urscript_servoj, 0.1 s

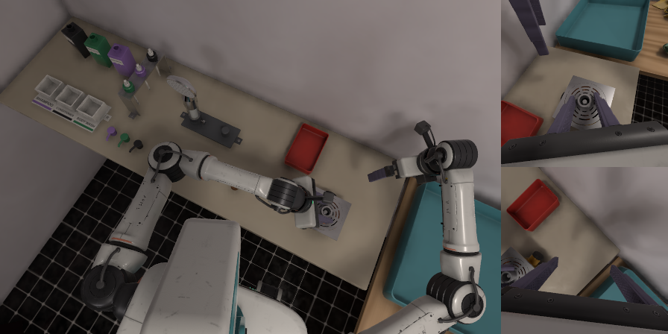R joints 89 46 -68 71 -97 101 -6, 585 -333 137, 15 9 -98, 49 -87 0, 128. L joints 84 7 -81 100 -110 66 26, 421 -182 94, 22 -55 -80, -93 -36 0, 46. Torso joints 309. Camera 158 -24 992, 33 11 -94, 34 -94 1
servoj([1.5611, 0.7990, -1.1809, 1.2368, -1.6862, 1.7545, -0.0967]) # right
rq_move(0) # right
servoj([1.4629, 0.1162, -1.4051, 1.7475, -1.9155, 1.1598, 0.4480]) # left
rq_move(164) # left
set_torso([0.309])

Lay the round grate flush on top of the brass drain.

servoj([1.4950, 0.1173, -1.3746, 1.7536, -1.8796, 1.1892, 0.4493]) # left
